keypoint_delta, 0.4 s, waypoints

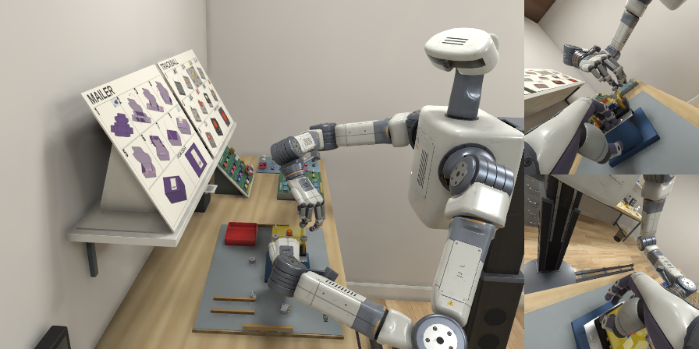R 151 583 1129, 0 100 0, 58 1 -81, 25, tips 16 26 125, 24 66 126, 6 66 125, -10 40 66, -21 39 60. L 87 644 1010, 1 81 59, -4 59 -81, 28, tips 15 -25 125, 24 -68 125, 6 -69 125, -10 -40 66, -21 -39 60. Base. Camera 1579, 1 36 93, 100 -2 0

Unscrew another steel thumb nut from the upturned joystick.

R477500486502500496497500503t497501500i500500500m500502501r500500499l501500499 L499510502503494507501514482t500500500i500500500m499515496r500500501l501500500 B500500500
